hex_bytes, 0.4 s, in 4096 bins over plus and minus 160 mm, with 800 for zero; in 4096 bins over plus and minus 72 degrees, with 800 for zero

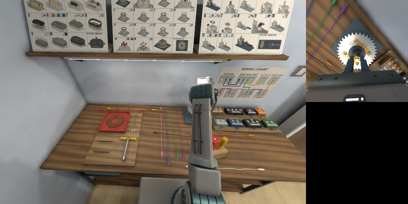R 375 629 669, 0 100 -1, 70 0 72, 19. Base. Head 2 41. Camera 761, 0 66 75, 100 0 0

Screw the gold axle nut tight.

800800800800800800BD4800800800800800
